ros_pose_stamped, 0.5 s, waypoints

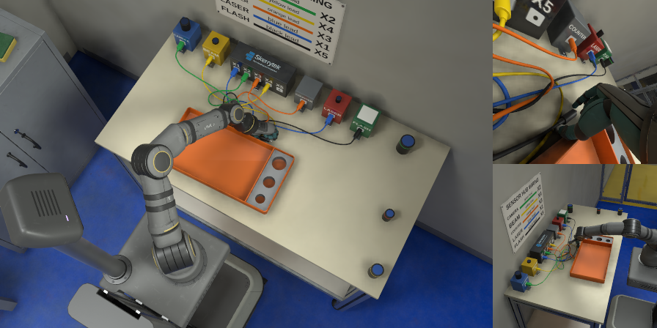R 544 -19 13, -9 -6 -99, 54 -84 0, 26, tips 12 13 105, 12 66 105, 5 37 62. Base. Camera -41 -344 1619, 28 20 -94, 50 -87 -3
pose: {position: {x: 0.5437, y: -0.0193, z: 0.0131}, orientation: {x: 0.959, y: 0.279, z: -0.051, w: 0.015}}
gripper: {position: 0.0259}
thumb: {thumb_x: 0.0125, thumb_y: 0.0127, thumb_z: 0.1047}
index: {index_x: 0.0124, index_y: 0.0659, index_z: 0.1053}
middle: {middle_x: 0.0052, middle_y: 0.0366, middle_z: 0.0622}
base: {forward: 0.0000, left: 0.0000, turn_left: 0.000}

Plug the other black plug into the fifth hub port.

pose: {position: {x: 0.5435, y: -0.0186, z: 0.0122}, orientation: {x: 0.959, y: 0.278, z: -0.051, w: 0.015}}
gripper: {position: 0.0173}
thumb: {thumb_x: 0.0126, thumb_y: 0.0187, thumb_z: 0.1047}
index: {index_x: 0.0124, index_y: 0.0609, index_z: 0.1053}
middle: {middle_x: 0.0052, middle_y: 0.0365, middle_z: 0.0617}
base: {forward: 0.0000, left: -0.0002, turn_left: 0.000}
